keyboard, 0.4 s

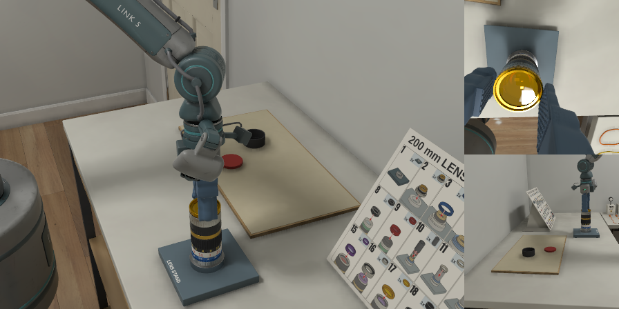R -46 598 766, 2 99 -13, 19 -13 -97, 54. Base. Camera 757, 0 53 85, 100 0 0

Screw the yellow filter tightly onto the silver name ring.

> z15
